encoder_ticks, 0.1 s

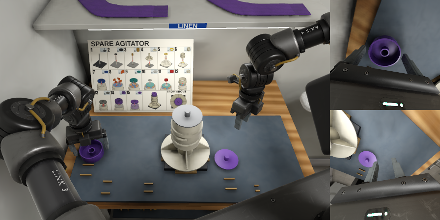R joints 113 26 -125 112 -60 11 -32, 491 -210 132, 0 0 -100, 41 -91 0, 38. L joints 96 23 -127 65 -60 19 -50, 634 307 42, 0 0 -100, -10 -100 0, 101. Torso joints 698. Base. Camera 27 221 814, 65 -22 -73, -34 -94 -2
3335,2340,628,3325,1364,2168,1689,38,3144,2310,600,2792,1365,2267,1481,101,698,0,0,2048

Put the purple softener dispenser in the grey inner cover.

3335,2341,628,3325,1364,2168,1690,38,3135,2311,601,2792,1373,2257,1482,101,698,0,0,2048
